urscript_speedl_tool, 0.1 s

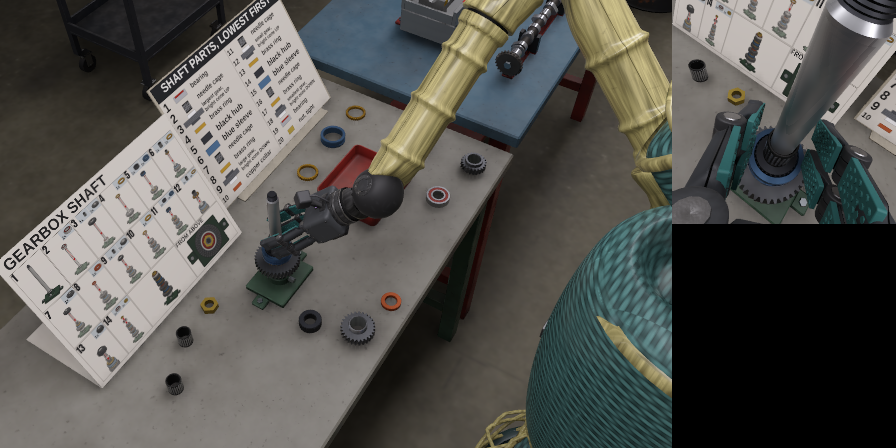R -104 1079 864, -76 64 12, 16 0 99, 46. Base. Camera 1223, 0 77 64, 100 0 0

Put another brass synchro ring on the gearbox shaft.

speedl(in_tool([-0.052, 0.024, -0.151, -0.02, 0.02, 0.02]), a=5)
rq_move(149)
set_base([0.000, 0.000, 0.00])
